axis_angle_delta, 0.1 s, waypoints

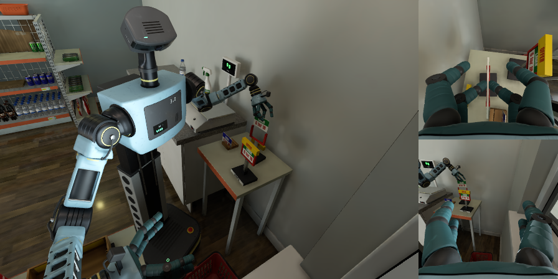R 430 -334 394, 29 95 -7, 96 -29 5, 112, tips 19 -66 131, 19 66 131, -19 66 131, -19 -66 131. L 371 508 303, 60 -22 -77, -36 -93 -1, 60, tips 19 38 131, 19 -38 131, -19 -7 128, -19 6 128. Base. Camera 606 -491 865, -40 69 -60, 84 54 5

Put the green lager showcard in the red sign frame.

right position: -0.1 -0.1 0.0
left position: 0.0 0.0 -1.9; rotation: -0.96 0.03 0.28 0.5; gripper: 6.0; thumb: 0.0 0.0 0.0; index: 0.0 0.0 0.0; middle: 0.0 2.1 -1.3; ring: 0.0 -2.0 -1.3
base: 0.1 0.0 0.0
